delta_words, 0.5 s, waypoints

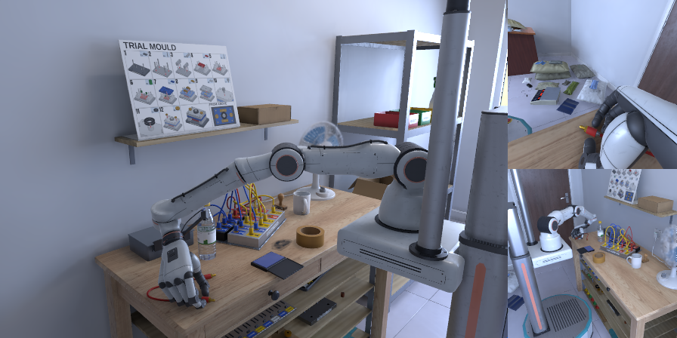R -142 642 953, 47 88 -6, -3 -5 -100, 13, tips 25 42 154, 25 92 157, 9 62 105, -14 57 93, -30 55 84. Base. Camera 641, 0 25 97, 100 0 0

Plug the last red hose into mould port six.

R down 2 near 2 cw 2 close 2t499502501i500497500m500500500r500500499l500500500 B500500500
